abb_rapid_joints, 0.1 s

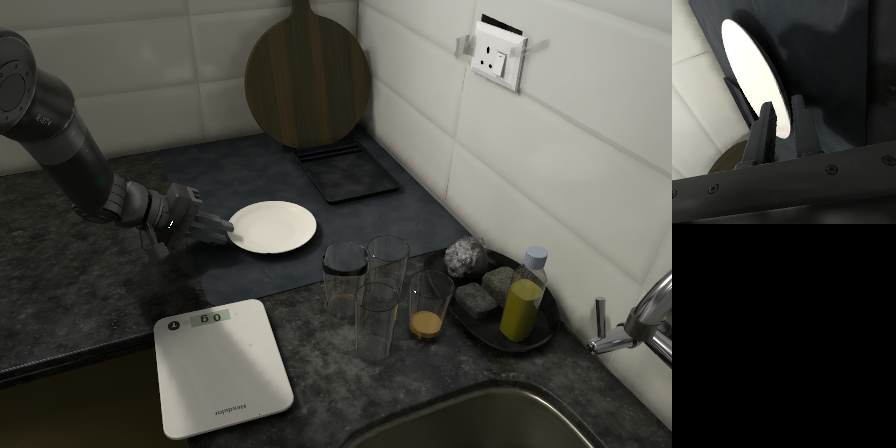R joints 59 39 29 113 -108 57 47, 472 -495 881, 1 -84 -55, 0 55 -84, 18. Camera -364 -365 1488, 75 -32 -58, -38 -92 1
MoveAbsJ [59.3,38.7,28.6,112.7,-107.5,57.2,47.2], vmax, fine, tool0;
g_MoveTo 18.4;

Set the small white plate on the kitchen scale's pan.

MoveAbsJ [59.8,39.5,27.8,111.1,-108.2,56.1,46.3], vmax, fine, tool0;
